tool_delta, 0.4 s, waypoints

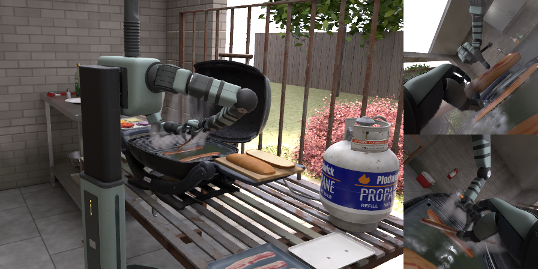R -60 436 1778, -38 82 43, -54 -57 62, 43, tips 12 11 104, 20 67 105, 5 67 105, -8 33 55. L -39 468 1829, 54 58 -61, -37 82 44, 19, tips 14 -17 91, 14 -60 92, 6 -37 54, -9 -36 48. Base. Camera 772, 1 24 97, 100 -2 0

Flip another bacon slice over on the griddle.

R500501536500500500500t500500500i500500500m500500500r500500500 L500500500500500500485t500496499i500504499m500500500r500501500 B500500500
